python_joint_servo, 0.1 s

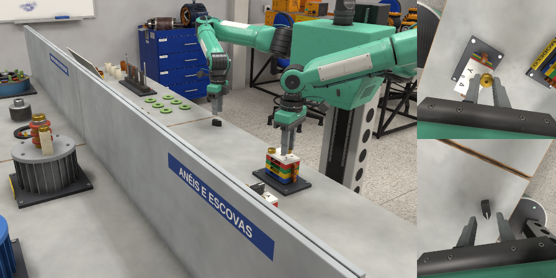R joints 112 77 -124 137 -96 78 128, 381 -335 68, 0 0 -100, -93 -37 0, 38. L joints 117 35 -123 104 -72 69 160, 573 174 135, 0 0 -100, 99 17 0, 24. Torso joints 566. Base. Camera 1447 794 622, -61 -68 -40, -74 67 1
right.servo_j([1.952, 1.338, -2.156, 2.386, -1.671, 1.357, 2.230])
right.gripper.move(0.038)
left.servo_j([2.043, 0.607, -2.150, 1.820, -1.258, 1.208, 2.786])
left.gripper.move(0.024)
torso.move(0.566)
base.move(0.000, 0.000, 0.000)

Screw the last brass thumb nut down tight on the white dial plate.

right.servo_j([1.952, 1.338, -2.156, 2.388, -1.672, 1.357, 2.231])
left.servo_j([2.045, 0.607, -2.151, 1.823, -1.261, 1.205, 2.795])
left.gripper.move(0.014)
